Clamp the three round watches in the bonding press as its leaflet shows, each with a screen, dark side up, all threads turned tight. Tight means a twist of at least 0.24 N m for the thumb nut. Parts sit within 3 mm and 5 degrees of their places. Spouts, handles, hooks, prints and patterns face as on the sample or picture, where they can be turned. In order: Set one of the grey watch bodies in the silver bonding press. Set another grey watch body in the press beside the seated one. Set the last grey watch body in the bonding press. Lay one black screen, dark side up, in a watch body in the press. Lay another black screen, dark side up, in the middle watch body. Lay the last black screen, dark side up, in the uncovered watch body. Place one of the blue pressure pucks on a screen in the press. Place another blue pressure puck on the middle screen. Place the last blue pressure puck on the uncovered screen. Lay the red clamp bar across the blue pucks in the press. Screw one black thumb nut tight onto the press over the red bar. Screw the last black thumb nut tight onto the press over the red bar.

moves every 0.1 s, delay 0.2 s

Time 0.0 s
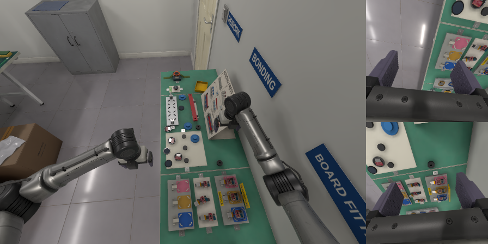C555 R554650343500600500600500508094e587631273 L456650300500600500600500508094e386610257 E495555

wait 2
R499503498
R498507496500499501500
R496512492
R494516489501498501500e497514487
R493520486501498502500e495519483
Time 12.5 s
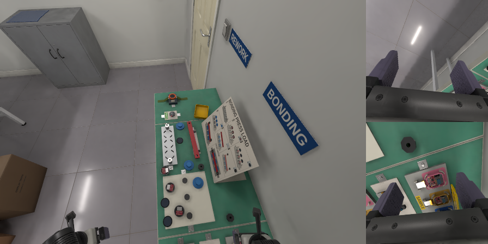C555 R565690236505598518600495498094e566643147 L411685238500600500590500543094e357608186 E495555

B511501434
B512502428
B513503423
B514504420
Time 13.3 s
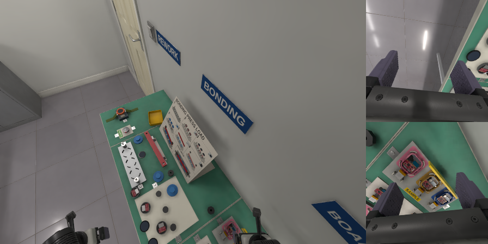C555 R565691238506598518600495495094e563645148 L411687244500600500592500540094e355610193 E495555

B511508422
B510508426
B509507433
B508506440
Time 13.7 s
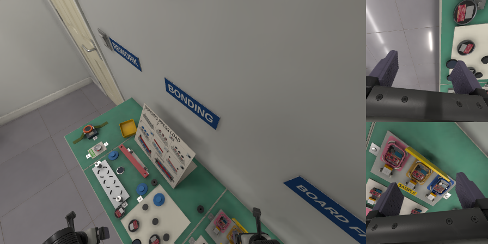C555 R566687238505598518600495499094e570641149 L412682238500600499590500544094e360605181 E495555

B506506448
B505505457
B504504467
B502503477
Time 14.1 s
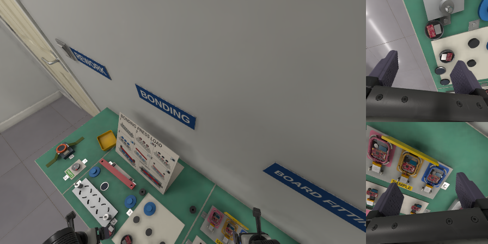C555 R566685234505598518600495500094e570639145 L412681233500600500589500545094e359604177 E495555

B501502487
hold
hold
hold
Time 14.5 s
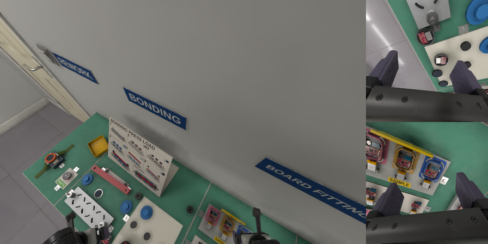C556 R565689238505598518600495501094e568643148 L411685235500600499589500546094e358607181 E495555

hold
hold
E502501
E518505
E547514
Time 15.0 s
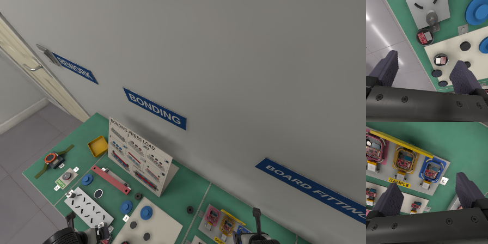C555 R565689238505598518600495501094e568643148 L411685235500600500589500546094e358607181 E495555

E582524
E611533
E626538
E624537
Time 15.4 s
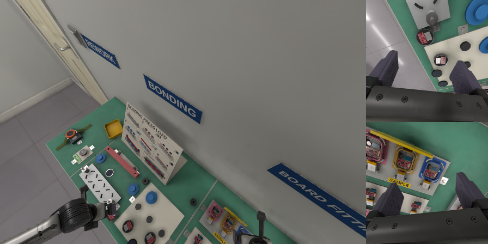C558 R566684226507598517599495486094e556638137 L413680246500600500595500532094e353603200 E507559

E605531
E571521
hold
hold
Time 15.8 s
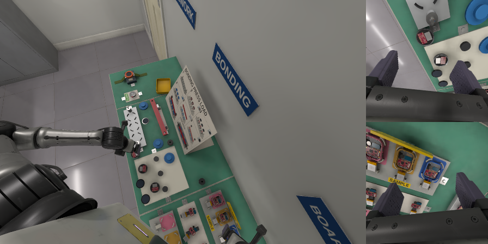C566 R553684198515598511579495440094e501638125 L430680290500600500598500482094e355602280 E536567

hold
hold
hold
hold
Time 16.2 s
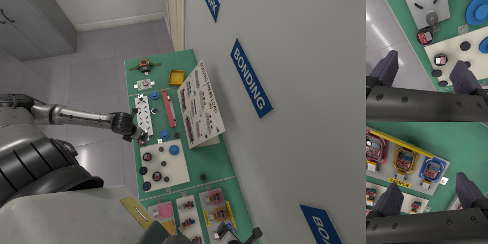C569 R550685194516598509571495430094e489639127 L439681300500600500595500470094e363604299 E541569

L499507500500495500470
L499516500500488499500
L498528499500480498500
L498536499501474498500
L497539499501472498500
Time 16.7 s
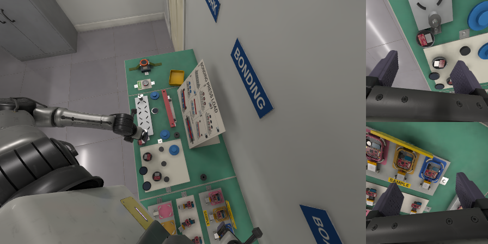C569 R550685194516598509571495430094e489639127 L439685300501600500598499481090e363606297 E541569

L498537499501473497500
L498528500501479498500
L498518500500486499500
L499508500
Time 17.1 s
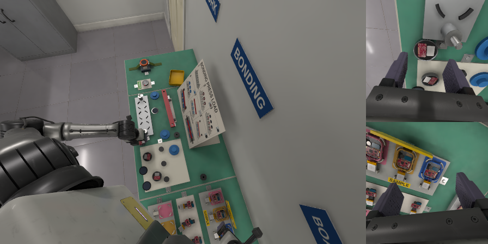C569 R550685193516598509571495430094e489639128 L438702300504600501597496522064e364620281 E541569

L500502500
L500500500501500500500
hold
hold
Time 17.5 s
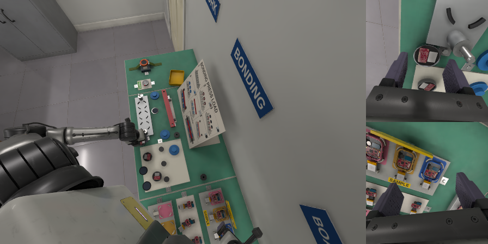C569 R550685194516598509571495430094e489639127 L437704300504600502596495528064e365621280 E541569

L501506501
L501513501
L501516500501500500500
L501513499
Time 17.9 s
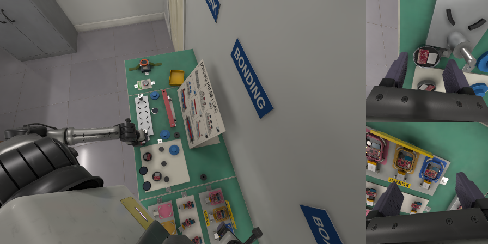C569 R550685194516598509571495430094e489639127 L438706300504600502596495528064e365622279 E541569

L500507500
hold
hold
L500500500500500500484
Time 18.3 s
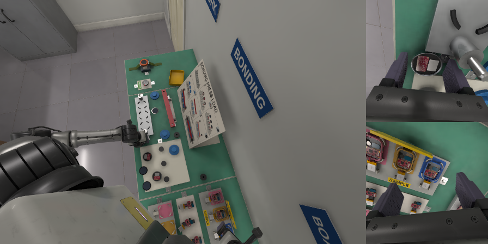C569 R550685194516598509571495430094e489639128 L438710300504600503596495528064e367625277 E541569

hold
hold
hold
hold
hold
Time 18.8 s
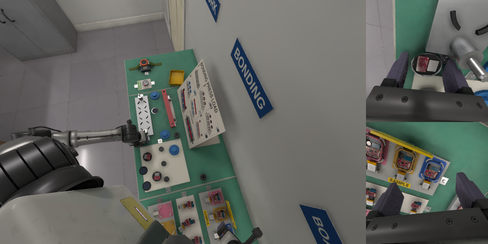C569 R550685194516598509571495430094e489639127 L438710300504600503596495528052e367625277 E541569

hold
L500500500500500500496
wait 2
L500490500
L500479500
L498465502500504501500
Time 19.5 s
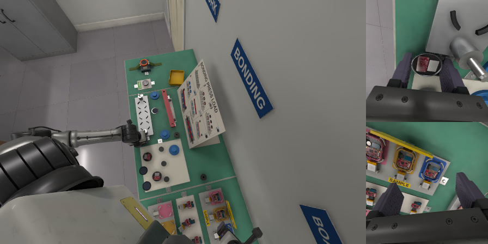C569 R550685194516598509571495430094e489639127 L438710300504600503596495528051e367625277 E541569

L498456505500509501500
L498459514500520500500e492463537
L498471520500530500500e498462543
L498483525500536501500
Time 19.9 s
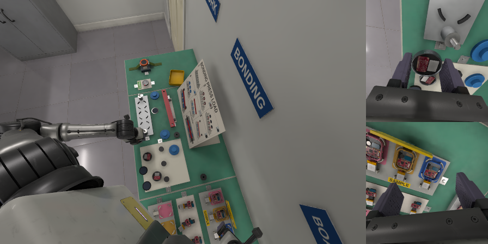C569 R550685194516598509571495430094e489639128 L437695301504600503598495519051e363617283 E541569

L498493524500538501500
L498500525500538501500
L498504526501538501500
L498506526501538500500
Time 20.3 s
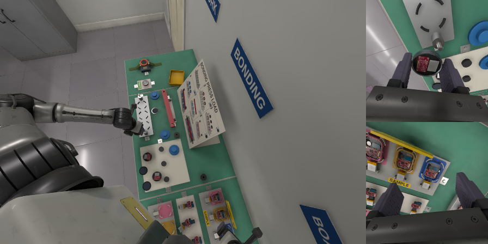C569 R550685194516598509571495430094e489639127 L436689311504600501594496467051e363604299 E541569

L498506525501539500500
L498506525501539501500
L498506525501539501500
L498507525500538501500
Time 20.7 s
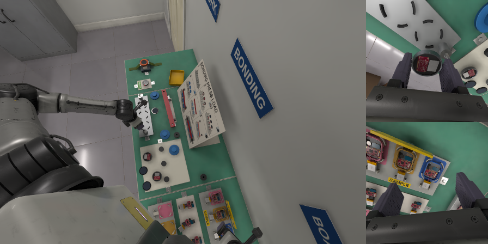C569 R550685194516598509571495430094e489639127 L435691323504600500557498418051e367600307 E541569

L497506526500538501500
L498506525501539501500
L498506525501539501500
L498507525501539501500
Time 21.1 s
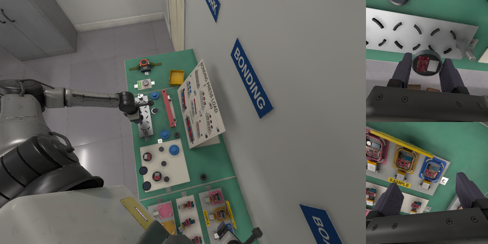C569 R550685194516598509571495430094e489639127 L434694333502600499513498401051e370601310 E541569

L498506526501539500500
L498506526501539500500
L498506526501538501500
L498507525501538501500
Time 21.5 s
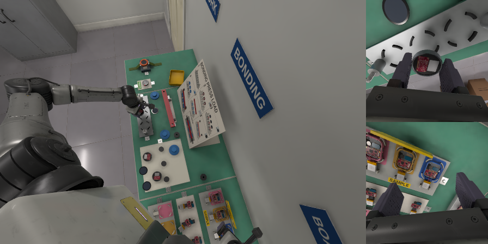C569 R550685194516598509571495430094e489639127 L433697345501600499452500412051e375603313 E541569

L498507525501539501500
L498506525501539501500
L498507524501537501500
L498510518500527500500
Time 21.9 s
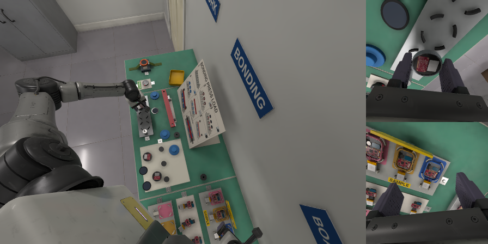C569 R550685194516598509571495430094e489639127 L433699354500600500416500445051e378605315 E541569

L499513511500516500500
L500509504501507500500
hold
hold
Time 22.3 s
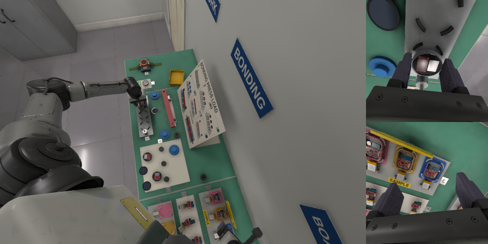C569 R550685194516598509571495430094e489639127 L432704361499600500403499476051e383609316 E541569

hold
hold
L500502501
L499504501
L500505501
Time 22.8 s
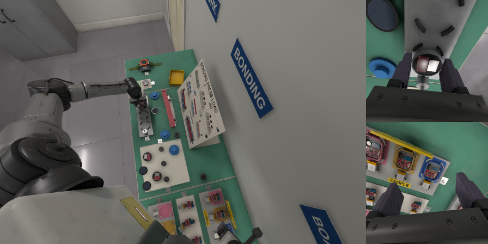C569 R550685194516598509571495430094e489639127 L432704361499600501403500477051e383609316 E541569

L500505500
L500505500
L500505500500500500510
L500503500500500500509
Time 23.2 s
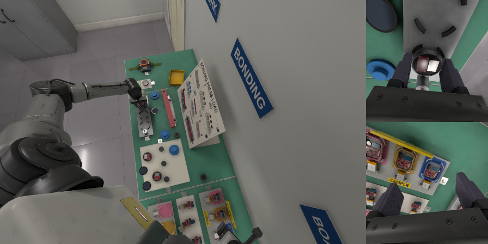C569 R550685194516598509571495430094e489639127 L432706361499600501403500477051e384611316 E541569

L500501500
hold
hold
hold
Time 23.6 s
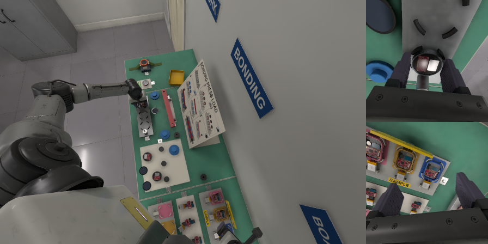C569 R550685194516598509571495430094e489639127 L432707361499600501403500477060e384612316 E541569

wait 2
L500491499
L501482495500500500504
L504481480
L507486462500499500500
